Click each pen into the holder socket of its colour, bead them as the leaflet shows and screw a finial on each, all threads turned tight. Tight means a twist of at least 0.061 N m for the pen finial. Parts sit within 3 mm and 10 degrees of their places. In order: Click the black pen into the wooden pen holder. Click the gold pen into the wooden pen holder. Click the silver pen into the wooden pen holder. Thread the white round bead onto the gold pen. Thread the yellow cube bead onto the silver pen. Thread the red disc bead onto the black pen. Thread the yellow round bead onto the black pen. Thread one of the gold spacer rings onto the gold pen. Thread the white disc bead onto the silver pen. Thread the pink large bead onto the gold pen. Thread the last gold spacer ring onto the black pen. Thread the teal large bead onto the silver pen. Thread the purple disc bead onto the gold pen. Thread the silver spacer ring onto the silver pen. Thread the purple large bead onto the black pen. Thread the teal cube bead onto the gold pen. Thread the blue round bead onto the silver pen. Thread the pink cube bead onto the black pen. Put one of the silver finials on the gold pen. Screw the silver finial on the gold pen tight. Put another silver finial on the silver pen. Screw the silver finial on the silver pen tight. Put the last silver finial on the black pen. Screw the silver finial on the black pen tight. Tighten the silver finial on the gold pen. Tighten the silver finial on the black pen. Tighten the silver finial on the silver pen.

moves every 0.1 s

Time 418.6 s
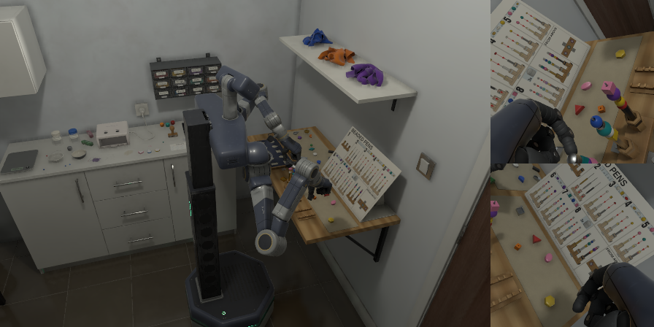C535 R573752549500600500569500573013t517527606i518566608m506543574r490540566l479539559e523756487 L556764628500600500408500540000t514465606i521443608m507456573r490460565l479459559e517710716

Lt498493498i502507498
hold
Lt497500500i502501500
Lt496502500i503498499
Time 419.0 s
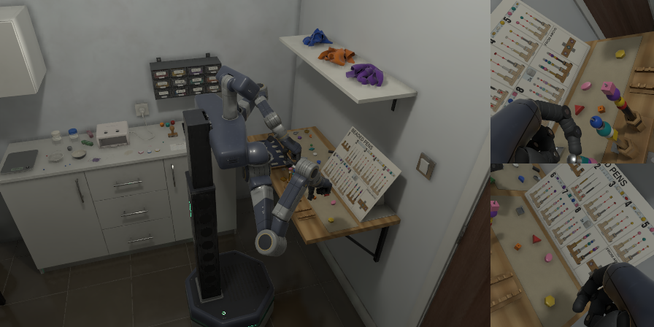C535 R573752549500600500569500573013t517527606i518566608m506543574r490540566l479539559e523756487 L556764627500600500408500540000t510463606i526446609m507456573r490460565l479459559e517710716

Lt497503500i503497499
Lt501503500i499496500
Lt507503500i495495500
Lt510503500i491496500
